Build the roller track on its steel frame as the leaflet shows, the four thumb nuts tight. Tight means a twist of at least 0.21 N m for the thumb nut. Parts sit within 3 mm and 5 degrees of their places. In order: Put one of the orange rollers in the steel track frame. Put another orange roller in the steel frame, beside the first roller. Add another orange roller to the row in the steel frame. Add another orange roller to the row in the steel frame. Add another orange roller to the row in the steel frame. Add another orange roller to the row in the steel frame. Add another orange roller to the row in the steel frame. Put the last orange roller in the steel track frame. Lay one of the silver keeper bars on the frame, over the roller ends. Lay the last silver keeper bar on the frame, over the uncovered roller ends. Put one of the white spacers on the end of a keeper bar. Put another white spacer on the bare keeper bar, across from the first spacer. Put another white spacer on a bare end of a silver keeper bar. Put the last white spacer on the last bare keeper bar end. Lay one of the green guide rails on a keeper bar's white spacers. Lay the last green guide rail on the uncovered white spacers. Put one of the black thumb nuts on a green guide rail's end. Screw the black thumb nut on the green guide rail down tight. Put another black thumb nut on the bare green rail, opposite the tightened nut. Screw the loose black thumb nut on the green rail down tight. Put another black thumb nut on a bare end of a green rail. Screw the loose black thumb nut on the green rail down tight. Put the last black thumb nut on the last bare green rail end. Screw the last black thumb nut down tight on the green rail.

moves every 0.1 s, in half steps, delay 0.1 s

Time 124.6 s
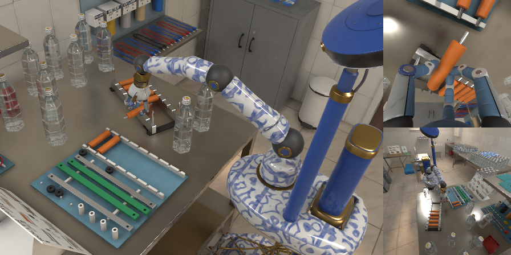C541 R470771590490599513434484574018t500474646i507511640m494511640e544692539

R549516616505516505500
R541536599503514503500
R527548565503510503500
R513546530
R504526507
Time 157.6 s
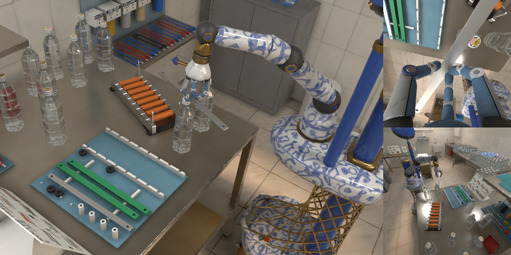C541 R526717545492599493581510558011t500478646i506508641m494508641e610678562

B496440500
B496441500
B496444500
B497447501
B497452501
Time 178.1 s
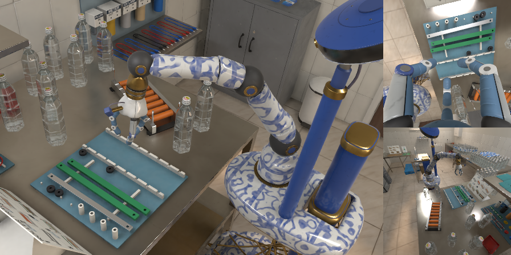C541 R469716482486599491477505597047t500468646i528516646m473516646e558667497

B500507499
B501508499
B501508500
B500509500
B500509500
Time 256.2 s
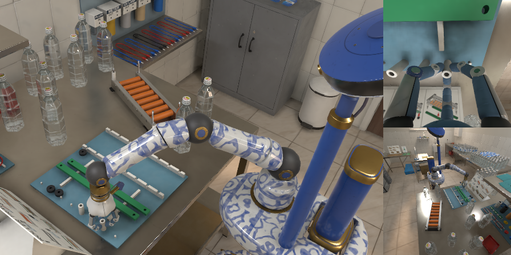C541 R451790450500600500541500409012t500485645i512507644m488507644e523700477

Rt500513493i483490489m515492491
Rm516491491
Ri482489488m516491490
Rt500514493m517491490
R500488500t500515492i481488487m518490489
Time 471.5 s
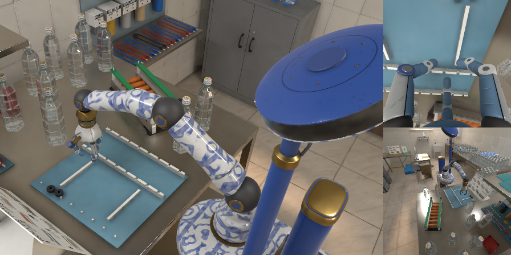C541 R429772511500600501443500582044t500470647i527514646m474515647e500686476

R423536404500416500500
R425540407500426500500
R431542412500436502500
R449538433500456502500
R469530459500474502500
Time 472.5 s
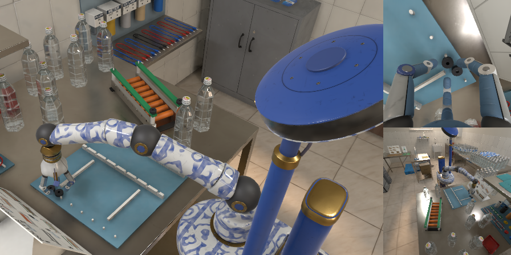C541 R407786484500600500402500518044t500470647i527514646m474515647e485706467

R500498500
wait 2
R500512502500498502500t500501500i498500501m501499500
R497526505500496502500t500504499i496499499m504497499
R497530503500496500500t500501500i499500500m501499500
R498528501
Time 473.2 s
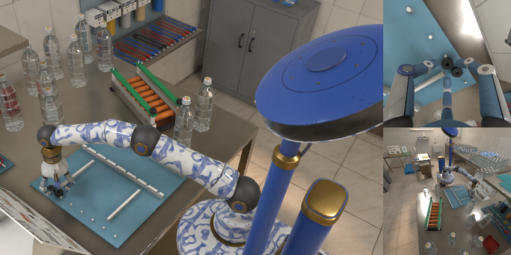C541 R406789484500600500401500517042t500471647i525514646m475514646e484708467

R500522500
R502520500
hold
R500504500
hold
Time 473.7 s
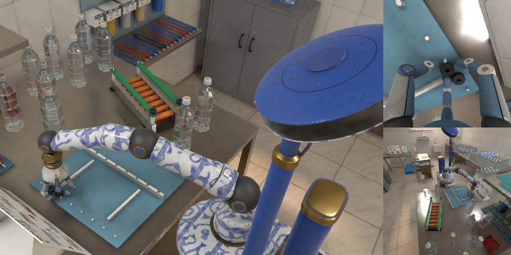C541 R406795484500600500401500516041t500471647i525514646m475514646e483710467

hold
Rt500503500i498499500m502499500
Rt500506500i493496500m507496500
Ri491495500m504498500
Rt500506500i496498500m504498500
Rt500505500i496498500m504498500
Rt500506498i493496497m508495497
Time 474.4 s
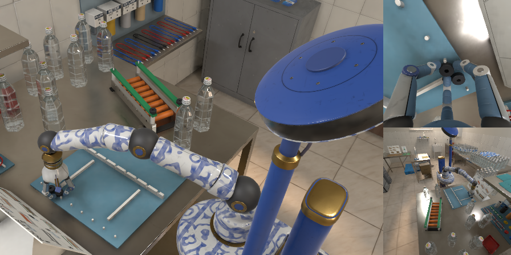C541 R406795484500600500401500516028t500478647i518511646m480512647e483710467

Rt500512494i484491492m516491492
Rt500516492i480488488m520488488
Rt500514493i483490490m518490490
Rm516490491
Ri484490491
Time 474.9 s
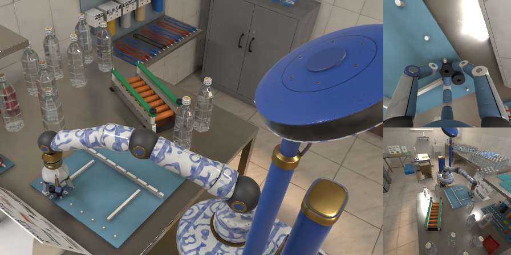C541 R406795484500600500401500516022t500481646i516510646m483510646e483710467

Rm517489490
Rt500514493i483489490
R500496500
R500480500
R500458500500496500500t500515492i482488489m518488489
R505428495500484500500
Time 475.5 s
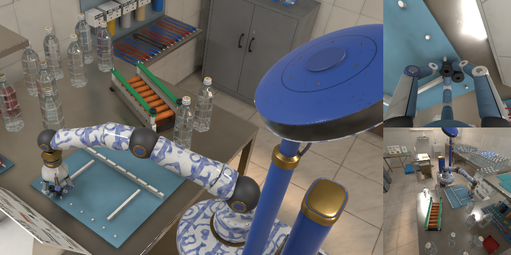C541 R406790484500600500401500515022t500481646i516510646m483510646e484709467

R512404486500470500500
R522392469500454500500t500517492i480487488m520487488
R533390451500444500500t500518491i479487486m521486487
R546400433500436498500
R553414423500430498500
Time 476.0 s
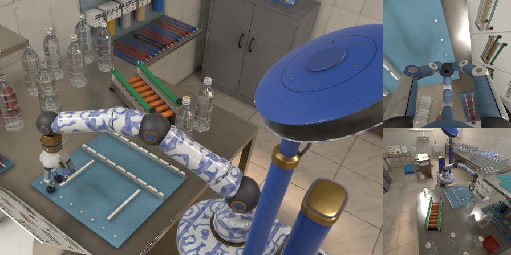C541 R411766476499600500402499479022t500480646i516509645m483510645e491693465

R558428411500424498500
R563438405500422498500
R567448397500422498500
R567460397499424498500
R570468396499428498500
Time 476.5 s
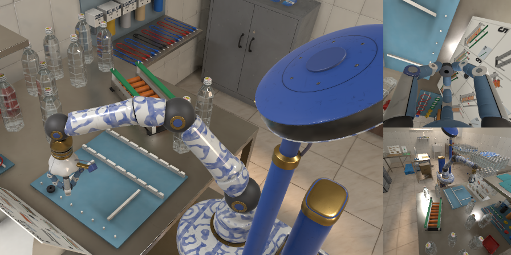C541 R427749452499600500439499421022t500480646i516509645m483510645e506672458

R570474396499434498500
R569482398500442498500
R564488403500450498500i479486486m521485486
R550492424499466498500
R533496451499482498500
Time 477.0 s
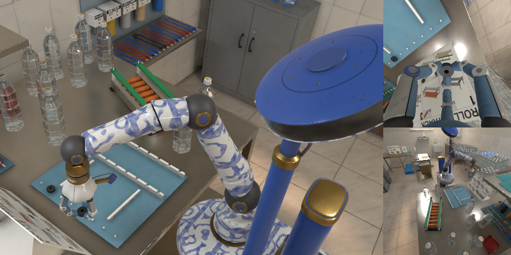C541 R444743425499600500488500401022t500480646i516509645m483510645e519662451

R515500475499492498500
hold
R500500500
hold
hold
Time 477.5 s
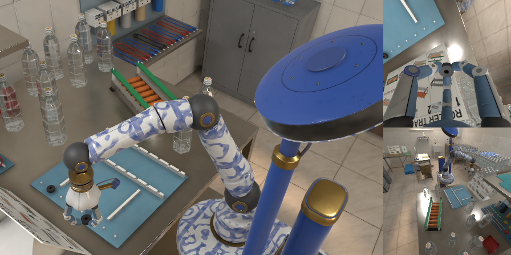C541 R447743420500600499493499400022t500480646i515509645m483510645e521661449

Rt500519490i480485486
B500499500
B500497500
B500493500
B499489500
B499485500
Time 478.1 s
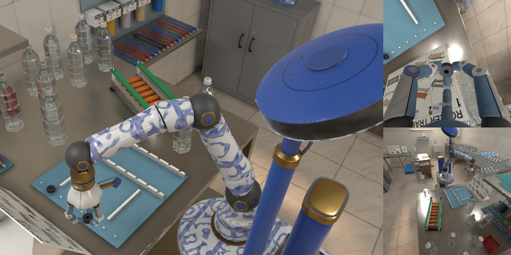C541 R448743422500600499493499400022t500480646i516509645m483509645e522661450

B499481500
B499478500
B498474500
B498470500
B498467500
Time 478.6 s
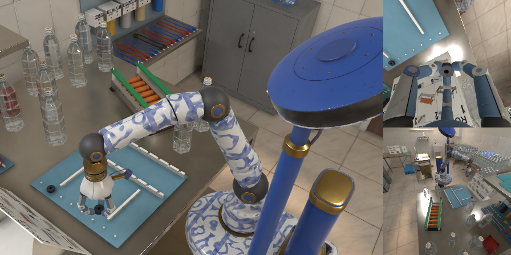C541 R457743432500600499493499400022t500480646i516509645m483509645e531661461

B498463500
B497461500
B497457500
B497454500
B497453500
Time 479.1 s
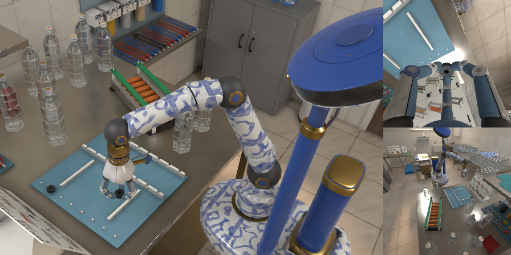C541 R469743448500600499493499400022t500480646i516509645m483509645e542661474

B497450500
B497447500
Rt500520490i480485486m521484486 B497445500
B496442500
B496441500
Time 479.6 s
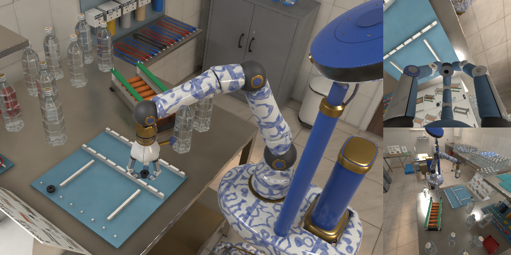C541 R487743469500600499493499400022t500480646i516509645m483509645e559661496

B496440500
B496437500
B496437500
B496437500
B496435500
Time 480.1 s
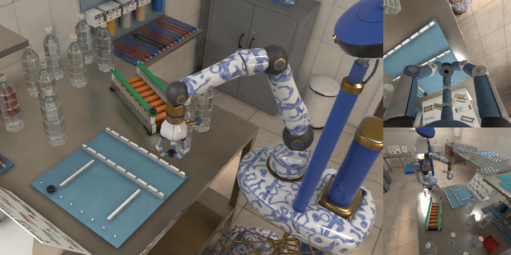C541 R507743495500600499493499400022t500480646i516509645m483509645e579661521

Rt500519491i481485487m520484487 B496436500
B496435500
B496435500
Rm519485487 B496435500
Rt500519490i481487488m518486488 B496436500
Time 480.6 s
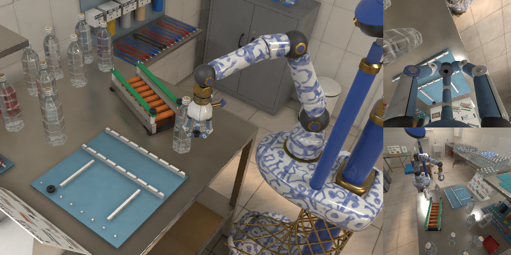C541 R530743522500600499493499400022t500479646i516508645m484509645e601661548

B496437500
Rt500518491i482487489m517486489 B496437500
B496439500
B496440500
B496441500
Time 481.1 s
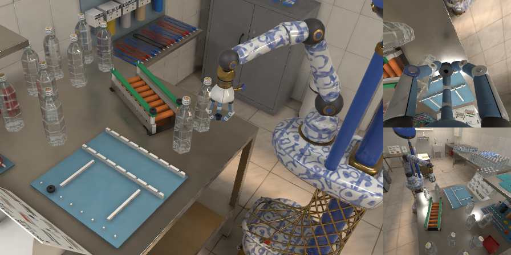C541 R551743549500600499493499400022t500479646i516508645m483508645e623661575

B497444500
B497445500
B496447499
B496450500
B497452500
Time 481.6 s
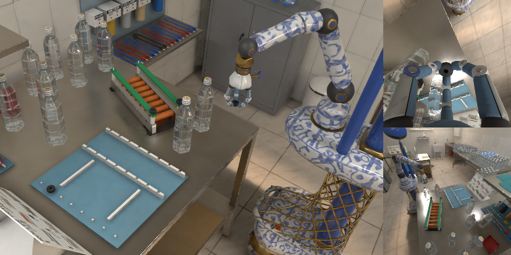C541 R571743573500600499493499400022t500479646i516508645m483508645e645661602

Rt500519491m517486489 B498456500
B498459500
B497462500
B497465500
B498468500
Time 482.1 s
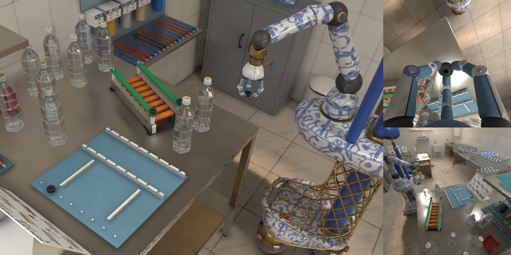C541 R585743590500600499493499400022t500479646i516508645m483508645e659661619

B499471500
B499475500
B499479500
B499483500
B499486500
